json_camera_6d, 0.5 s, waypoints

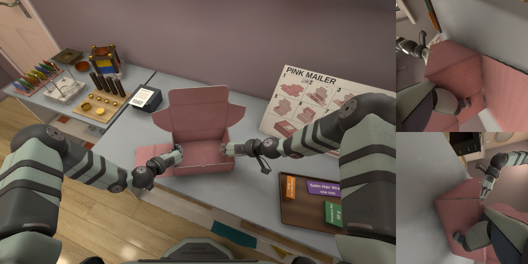R 129 78 771, -10 5 99, -99 4 -10, 10, tips 13 32 102, 19 54 106, 4 54 105, -11 54 102. L -96 77 759, -8 -39 92, -99 10 -5, 0, tips 12 -34 104, 17 -43 106, 1 -43 105, -11 -44 103. Base. Head 0 54. Camera 710, 0 -58 -81
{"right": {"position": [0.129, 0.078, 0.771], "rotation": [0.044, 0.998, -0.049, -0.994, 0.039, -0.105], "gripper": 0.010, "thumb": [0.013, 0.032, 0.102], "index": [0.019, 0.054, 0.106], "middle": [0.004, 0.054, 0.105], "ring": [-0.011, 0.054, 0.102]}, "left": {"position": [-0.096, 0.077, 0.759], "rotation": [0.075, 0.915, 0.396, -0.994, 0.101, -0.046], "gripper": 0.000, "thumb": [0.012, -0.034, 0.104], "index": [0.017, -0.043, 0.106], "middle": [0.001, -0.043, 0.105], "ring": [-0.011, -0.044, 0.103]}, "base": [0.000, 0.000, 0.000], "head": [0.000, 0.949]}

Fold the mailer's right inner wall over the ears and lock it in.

{"right": {"position": [0.130, 0.083, 0.778], "rotation": [0.036, 0.999, 0.034, -0.991, 0.041, -0.127], "gripper": 0.000, "thumb": [0.016, 0.056, 0.090], "index": [0.017, 0.035, 0.098], "middle": [0.004, 0.045, 0.101], "ring": [-0.010, 0.050, 0.100]}, "left": {"position": [-0.097, 0.078, 0.763], "rotation": [0.070, 0.909, 0.412, -0.994, 0.097, -0.043], "gripper": 0.000, "thumb": [0.017, -0.065, 0.086], "index": [0.016, -0.022, 0.095], "middle": [0.004, -0.035, 0.100], "ring": [-0.010, -0.039, 0.101]}, "base": [0.000, 0.000, 0.000], "head": [-0.001, 0.949]}
